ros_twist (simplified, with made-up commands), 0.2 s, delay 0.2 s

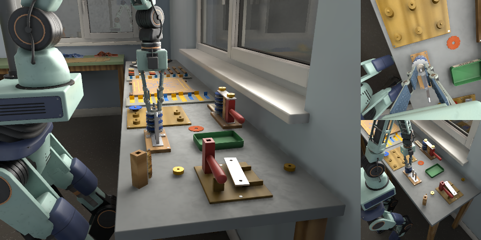R 333 114 107, 1 0 -100, 100 1 1, 23. Base. Camera 268 -857 384, 15 93 -33, 99 -16 -1

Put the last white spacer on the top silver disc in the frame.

twist: {linear: {x: 0.000, y: 0.000, z: 0.000}, angular: {x: 0.00, y: 0.00, z: 0.00}}
gripper: {position: 0.038}
cmd_vel: {linear: {x: 0.000, y: 0.000}, angular: {z: 0.00}}
